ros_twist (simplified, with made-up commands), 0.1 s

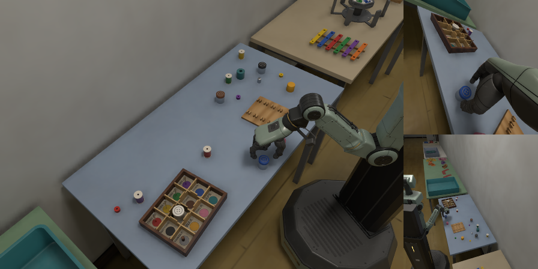R 444 -179 70, 0 0 -100, 90 -44 0, 37, tips 20 17 148, 20 94 150, 8 52 89, -13 49 80. Base. Camera 916 355 1025, -25 -59 -77, -90 43 -4

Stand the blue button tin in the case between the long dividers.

twist: {linear: {x: -0.004, y: -0.004, z: -0.053}, angular: {x: 0.00, y: 0.00, z: 0.00}}
gripper: {position: 0.030}
thumb: {thumb_x: 0.000, thumb_y: 0.000, thumb_z: 0.000}
index: {index_x: 0.000, index_y: 0.000, index_z: 0.000}
middle: {middle_x: 0.000, middle_y: 0.000, middle_z: 0.000}
ring: {ring_x: 0.000, ring_y: 0.000, ring_z: 0.000}
cmd_vel: {linear: {x: 0.000, y: 0.000}, angular: {z: 0.00}}
